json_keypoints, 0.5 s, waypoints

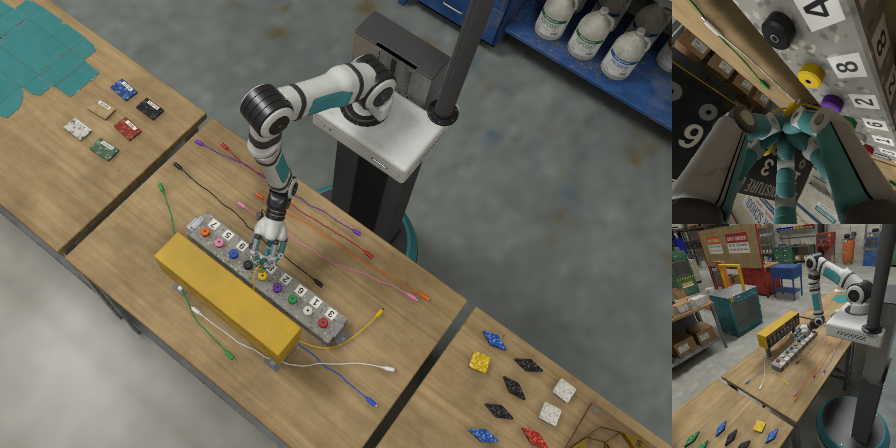R 522 -7 135, 72 26 -64, -15 96 22, 7, tips 0 -12 145, 10 -4 144, 7 8 144, -5 11 145, -10 -5 145. Base. Camera 1022 525 1965, -37 -22 -90, -61 79 6
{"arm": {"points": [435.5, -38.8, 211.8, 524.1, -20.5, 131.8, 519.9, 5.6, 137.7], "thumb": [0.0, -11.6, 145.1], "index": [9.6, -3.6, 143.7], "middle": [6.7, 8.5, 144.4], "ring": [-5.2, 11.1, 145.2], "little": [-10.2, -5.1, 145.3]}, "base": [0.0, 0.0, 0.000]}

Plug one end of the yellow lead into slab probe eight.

{"arm": {"points": [435.7, -39.3, 192.3, 523.7, -17.6, 113.0, 520.6, 1.7, 117.4], "thumb": [0.0, -7.0, 142.7], "index": [4.9, -1.6, 140.9], "middle": [2.2, 3.9, 141.1], "ring": [-1.9, 2.2, 140.2], "little": [-2.2, -0.3, 140.2]}, "base": [0.1, -0.1, 0.000]}
